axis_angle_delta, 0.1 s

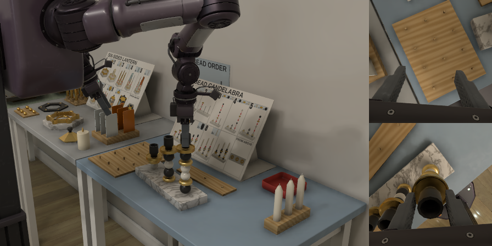R 403 -191 207, 0 0 -100, -66 -76 0, 42. L 393 247 197, 38 -23 -90, -51 -86 0, 70. Base. Camera -393 -1138 709, 60 72 -34, 77 -64 0

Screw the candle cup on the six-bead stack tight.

right position: 0.0 0.0 0.0; rotation: 0.10 0.83 0.54 0.1; gripper: 2.3
left position: 0.0 0.0 0.0; rotation: 0.51 0.85 -0.14 0.1
base: 0.0 0.0 0.0
